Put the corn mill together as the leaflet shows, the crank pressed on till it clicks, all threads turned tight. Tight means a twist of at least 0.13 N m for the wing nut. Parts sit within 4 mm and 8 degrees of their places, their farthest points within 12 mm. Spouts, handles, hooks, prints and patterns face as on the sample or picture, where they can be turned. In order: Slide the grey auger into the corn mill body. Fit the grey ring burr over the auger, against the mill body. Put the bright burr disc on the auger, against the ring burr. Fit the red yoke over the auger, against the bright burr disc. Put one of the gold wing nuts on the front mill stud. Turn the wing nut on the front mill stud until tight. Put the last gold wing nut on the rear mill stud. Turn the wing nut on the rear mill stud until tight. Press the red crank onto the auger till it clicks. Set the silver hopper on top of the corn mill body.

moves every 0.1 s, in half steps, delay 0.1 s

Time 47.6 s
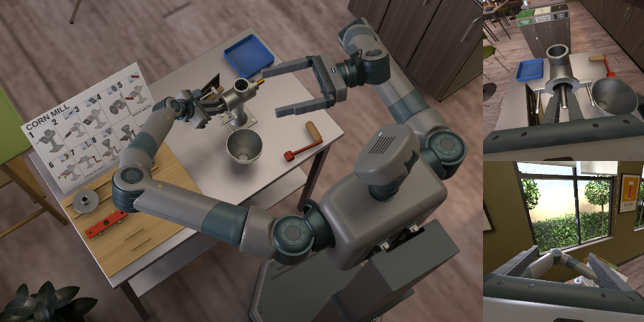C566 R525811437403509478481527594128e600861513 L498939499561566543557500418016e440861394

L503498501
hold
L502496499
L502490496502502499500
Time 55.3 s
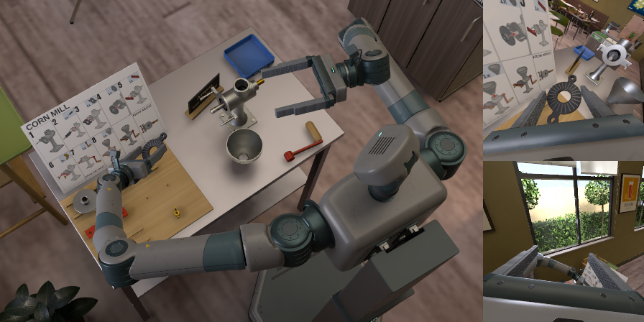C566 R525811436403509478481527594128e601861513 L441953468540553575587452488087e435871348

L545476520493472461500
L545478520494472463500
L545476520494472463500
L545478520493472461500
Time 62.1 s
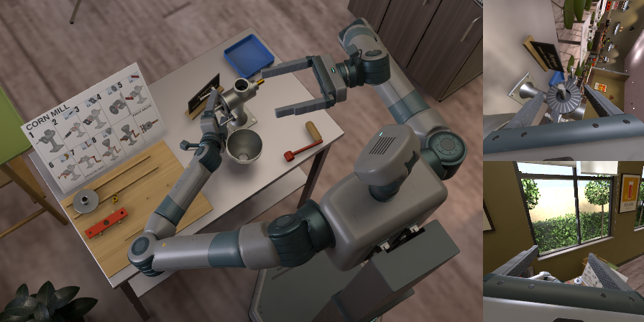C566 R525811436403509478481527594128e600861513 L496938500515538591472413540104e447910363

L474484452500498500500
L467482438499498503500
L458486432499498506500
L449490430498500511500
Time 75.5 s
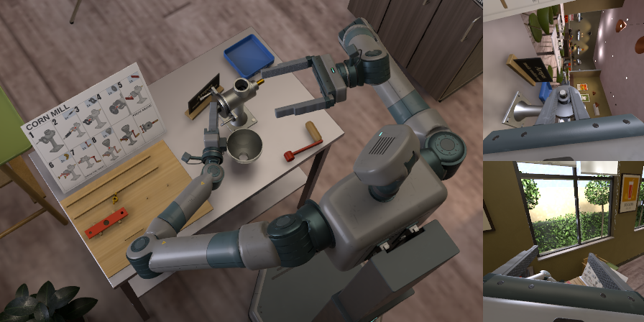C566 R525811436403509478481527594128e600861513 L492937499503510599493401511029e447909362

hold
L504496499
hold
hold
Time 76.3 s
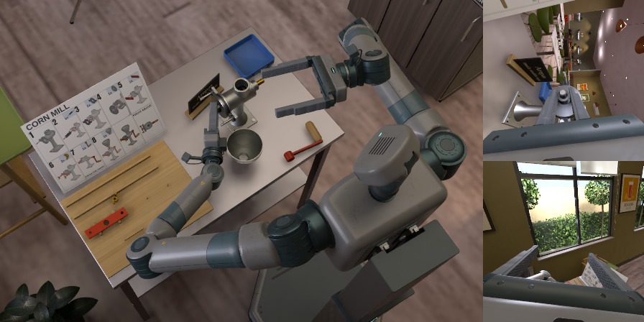C566 R525811436403509478481527594128e600861513 L492937499503510599492401511037e447909362

hold
hold
L507500495
L508500490
L502498474
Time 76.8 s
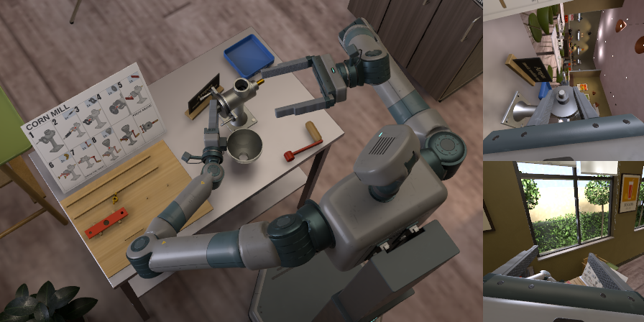C566 R525811436403509478481527594128e600861513 L492937499503510599493401511049e447909362

L492496457
L475496447498498501500
L461498444494496502500
L438502460488492504500
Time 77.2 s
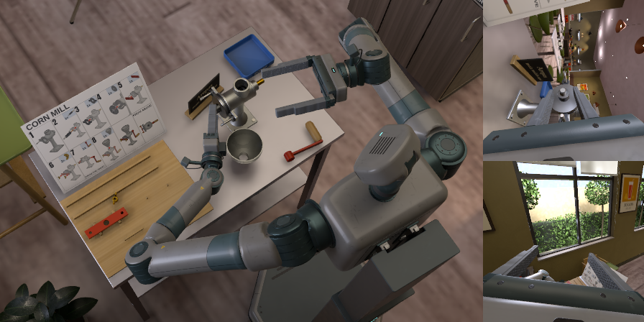C566 R525811437403509478481527594128e600861513 L491937493503511599493401511049e446907356

L413508480480488506504
L392512499473482507500e469428504
L379518511467478508500
L373520510462476509500
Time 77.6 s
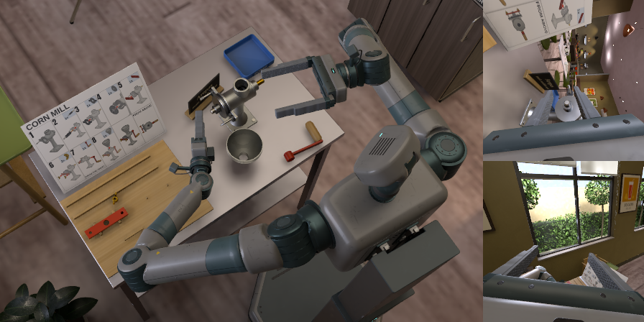C566 R525811436403509478481527594128e600861513 L477938489497520598494402520053e442899351

L376522503460474508500
L382520491460474508500
L391520483460474508500
L400520475458474510500
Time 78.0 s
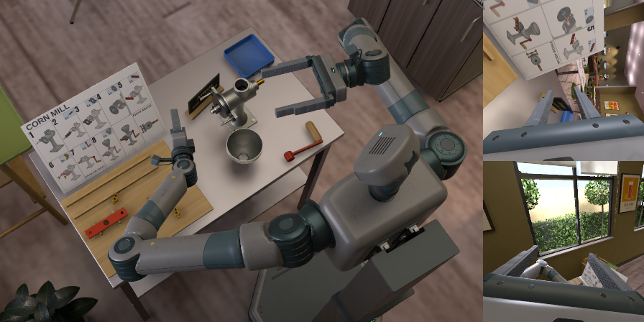C566 R525811436403509478481527594128e600861513 L454943489480543588494410542053e437884356

L407520467458474510500e489444537
L414520460458472510500
L419520454458472510500
L426520446460472508500
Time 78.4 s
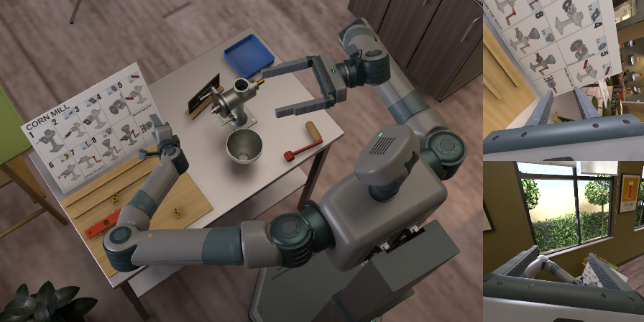C566 R525811436403509478481527594128e600861513 L437947484465560571491422562053e435875361

L429518442460472508500
L434516439460474508500
L437516437460474508500
L441514432458474510500e501480540
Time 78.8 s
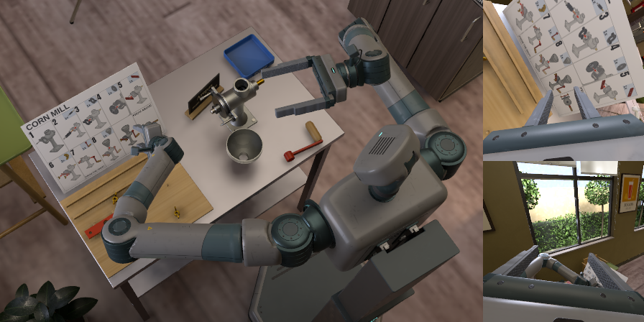C566 R525811436403509478481527594128e600861513 L426950476453571552484435575053e435872364

L443514428458472510500e502484542
L448512424460472508500e503486539
L454512420460472508500
L460512411460472508500
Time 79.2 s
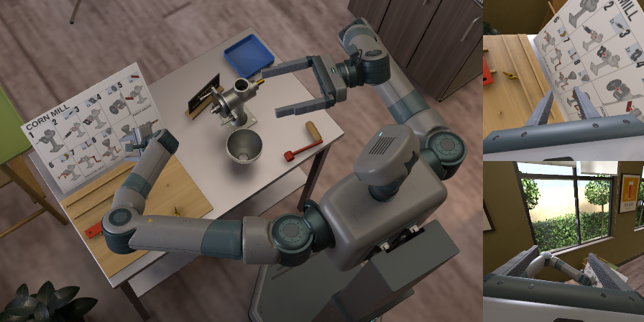C566 R525811437403509478481527594128e600861513 L415953463443579523473456586053e435869370

L468510405460474508500
L477510397460474508500
L484508389461472510500
L493508381461472510500
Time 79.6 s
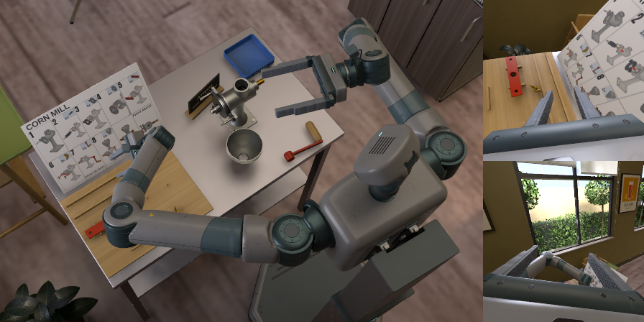C566 R525811436403509478481527594128e600861513 L409955449438578499463472589053e435869373

L503508374460472508500e502508511
L506512372462474509500e501508502
L507520376466478507500
L500532395473482507500
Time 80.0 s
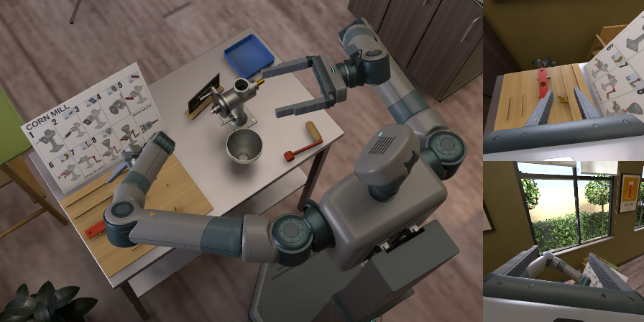C566 R525811436403509478481527594128e600861513 L409957428436572472450490586053e435870373

L490544419481488504500
L484544445
L483536468
L489522484
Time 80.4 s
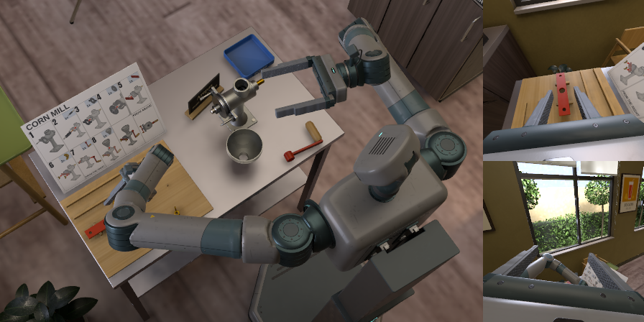C566 R525811436403509478481527594128e600861513 L407965413438566458444500583053e436874371

hold
L501502497
hold
L502498499
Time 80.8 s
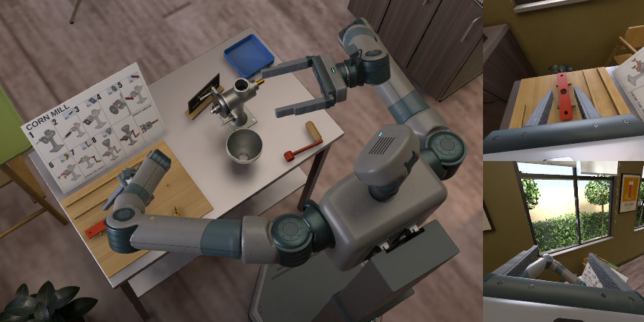C566 R525811436403509478481527594128e600861513 L405967411438565457443500582053e436875371

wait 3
L501502497
L499508496
L494516492498498501500
L492522491
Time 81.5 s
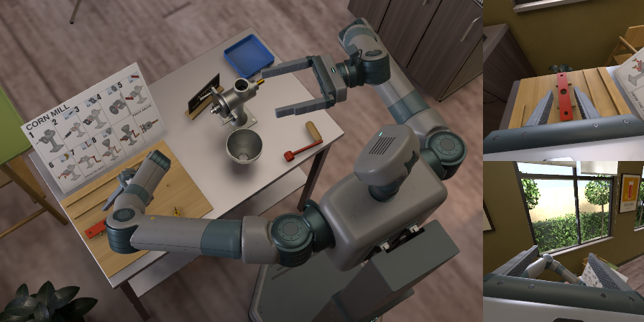C566 R525811436403509478481527594128e600861513 L405968411438565457443500582053e436876371

L492524491
L493522493
L495516493
L498510497
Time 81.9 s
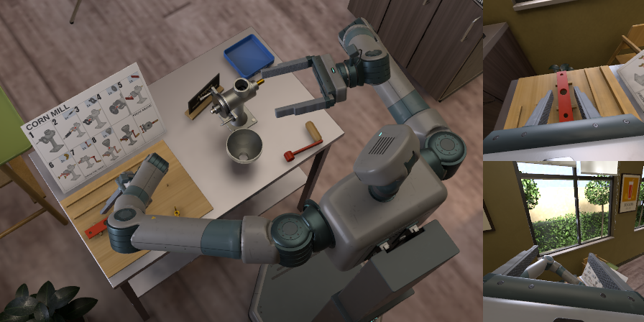C566 R525811436403509478481527594128e600861513 L403973409438565456443500582053e436878371

hold
hold
hold
L503498498500500500460
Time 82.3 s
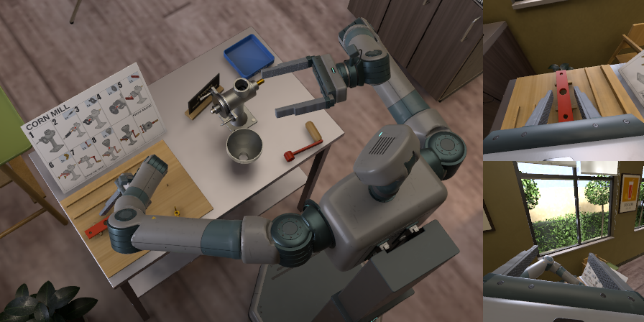C566 R525811436403509478481527594128e600861513 L403974409438565456443500582053e437878371

L503498498500500500460
L503498498500500500461
hold
hold
L502494499
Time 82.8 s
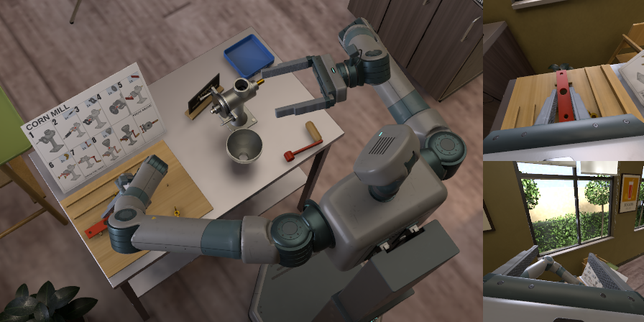C566 R525811436403509478481527594128e600861513 L403974409438565456443500582031e437878371

L502488499
L502472499
L503456501501500502500
L504440499
L504434499e493466490
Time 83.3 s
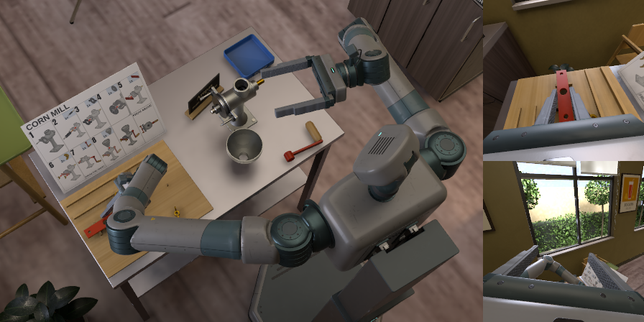C566 R525811436403509478481527594128e600861513 L402971409438565457443500582031e436877370

L504440499
L503452501
L502470499
hold
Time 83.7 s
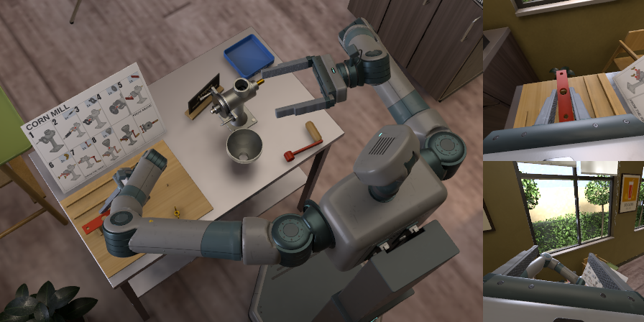C566 R525811436403509478481527594128e600861513 L403961409438565457443500582031e435871367

hold
hold
L509494506503502501500
L516494513509506499500
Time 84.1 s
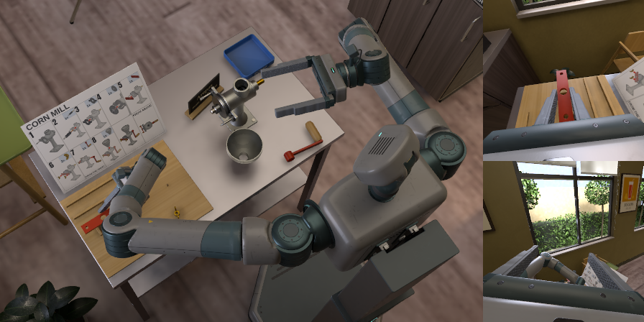C566 R525811436403509478481527594128e600861513 L403960409438565457443500582031e435871367

L528492527516512499500
L537490540524518496500
L548488552531522496500
L554486557534526493500
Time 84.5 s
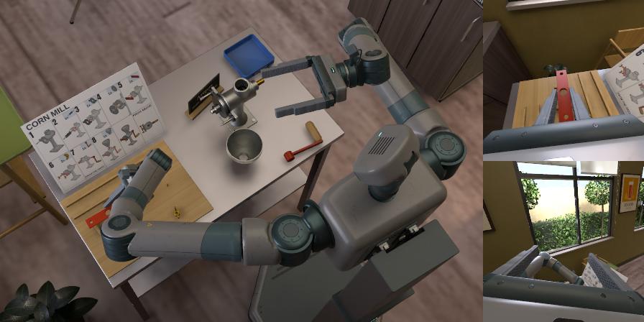C566 R525811436403509478481527594128e600861513 L408960415436571471451490586031e434870362

L558484562537528494500
L559484564537528494500
L562484564539528493500
L562482564539528493500
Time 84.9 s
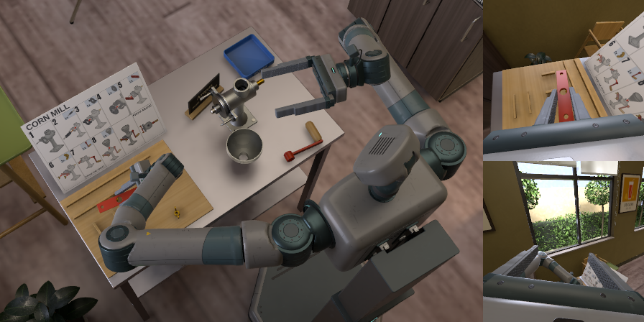C566 R525811436403509478481527594128e600861513 L416958425436576495463475589031e434869357

L562482564539528493500e501496466
L562482564539528493500e501496470
L563480563539528493500
L563480563539528493500
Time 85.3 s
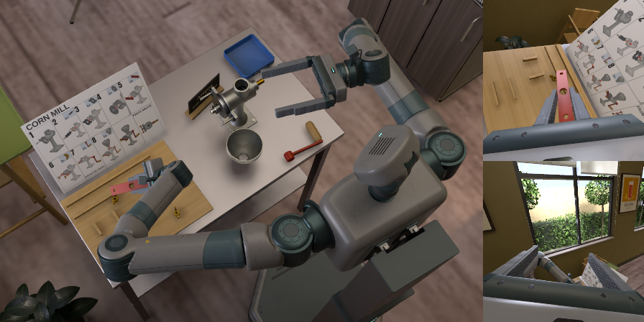C566 R525811436403509478481527594128e600861513 L426955436441577522476456586031e434869351

L565478562540528494500
L565478562538528495500
L565478562540528494500
L565478562539528493500
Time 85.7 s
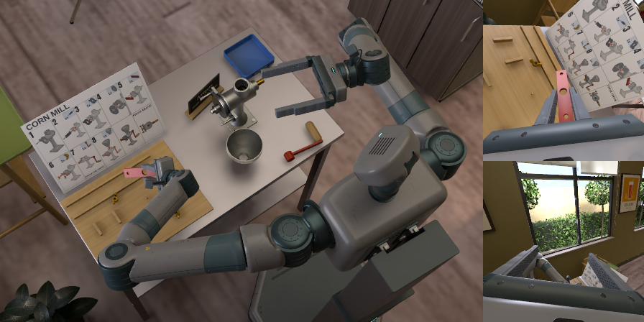C566 R525811436403509478481527594128e600861513 L436953447449571548487438578031e435870346

L566476561539528493500
L565476559539528493500
L567476558539528493500e504518495
L565474559540528494500e504522502
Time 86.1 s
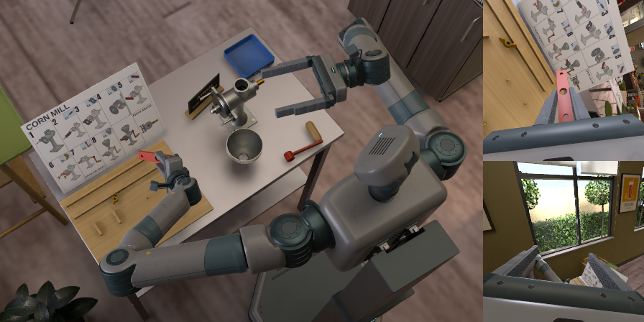C566 R525811436403509478481527594128e600861513 L448949459464558573496421561031e436874342

L567474558540528494500
L567474558540528494500
L569474557539528493500
L568474555539528493500
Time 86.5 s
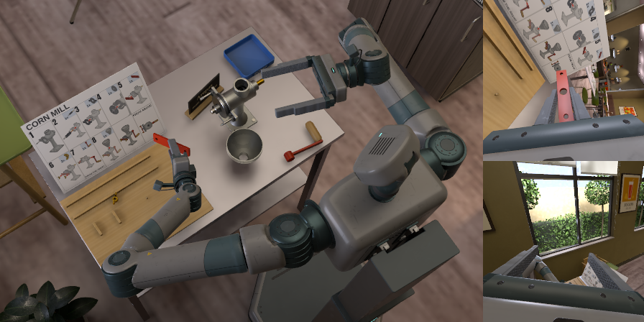C566 R525811436403509478481527594128e600861513 L459945469479540589501409541031e437879343

L568472555539528493500
L566474554539528493500e511554524
L568472553540528494500e512556528
L570474552537526494500
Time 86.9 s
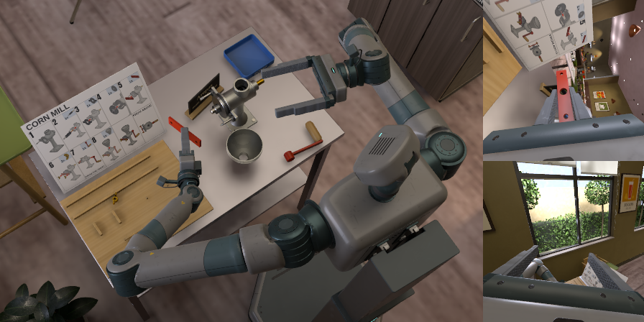C566 R525811436403509478481527594128e600861513 L470941478496519598502402519031e438887346

L567476548533524494500
L565480545527520496500
L562484540520514498500
L556486535
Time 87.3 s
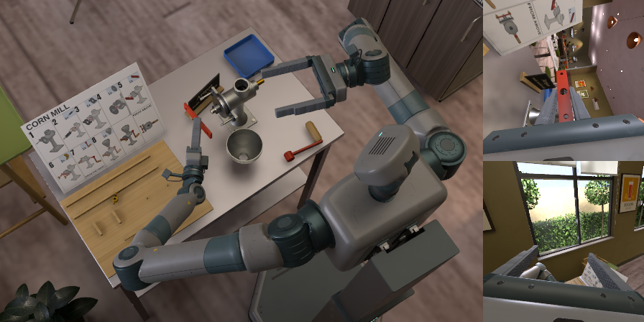C566 R525811437403509478481527594128e600861513 L479938486507504600501400504031e440894350

L541492525
L529492517
hold
L509496503502500499500
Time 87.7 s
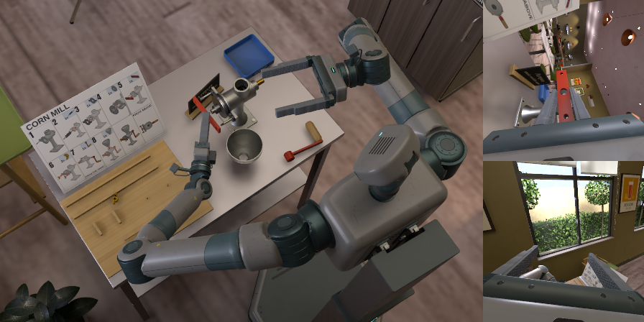C566 R525811436403509478481527594128e600861513 L486937490509501600500400501031e442899356

hold
hold
hold
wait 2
L506494501
